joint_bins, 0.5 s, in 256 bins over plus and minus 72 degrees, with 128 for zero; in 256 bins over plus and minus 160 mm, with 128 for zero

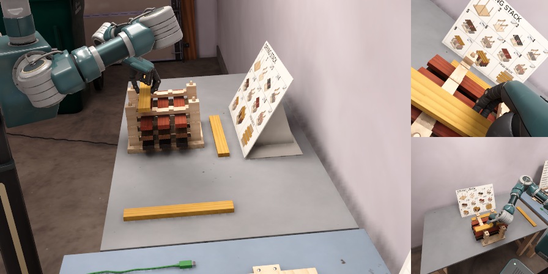R joints 107 5 -101 115 73 -99 132, 422 101 183, 1 1 -100, 92 -39 0, 32, tips 16 23 124, 24 70 125, 6 70 125, -10 43 56, -22 42 51. Torso joints 666. Base. Camera -91 -1406 796, 39 80 -46, 89 -46 -5

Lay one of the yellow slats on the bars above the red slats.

124 127 125 127 124 129 129 46 128 126 129 128 129 128 128 129 128 128 128 128 128 128 128 128 128 128 128
